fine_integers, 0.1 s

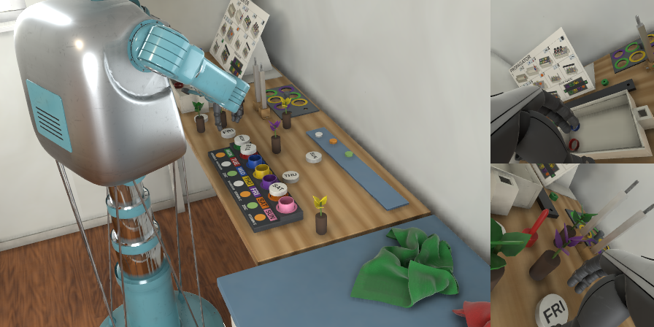R 473 88 46, 0 0 -100, 100 9 0, 59, tips 15 10 125, 21 84 126, 4 84 125. L 471 399 243, 0 0 -100, -100 -8 0, 47, tips 15 -16 125, 21 -78 126, 4 -78 126. Base. Camera -688 -1311 983, 56 64 -52, 72 -69 -8
47340,8789,4630,-21173,-23190,44,5930,1499,990,12464,2098,8425,12572,432,8416,12516,47148,39943,24338,23112,-21247,-36,4714,1509,-1572,12478,2108,-7753,12582,394,-7819,12552,0,0,0

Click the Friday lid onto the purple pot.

47369,8817,2583,-21172,-23203,6,5902,1503,1073,12464,2096,8335,12572,434,8268,12514,47147,39954,24328,23111,-21247,-34,4696,1537,-1500,12476,2111,-7734,12580,398,-7779,12546,-9,-14,-1
